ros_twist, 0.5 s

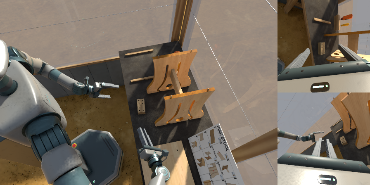R 412 -309 1109, 27 92 -27, 56 -38 -74, 19. L 450 111 913, 74 -27 -62, 58 -21 79, 128. Base. Camera 255 -568 2099, 25 41 -88, 80 -59 -5

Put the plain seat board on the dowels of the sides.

right_twist: {linear: {x: -0.043, y: -0.035, z: -0.089}, angular: {x: 0.22, y: 0.02, z: -0.43}}
right_gripper: {position: 0.019}
left_twist: {linear: {x: 0.001, y: 0.000, z: 0.000}, angular: {x: 0.00, y: 0.00, z: 0.00}}
left_gripper: {position: 0.128}
cmd_vel: {linear: {x: 0.000, y: 0.000}, angular: {z: 0.000}}
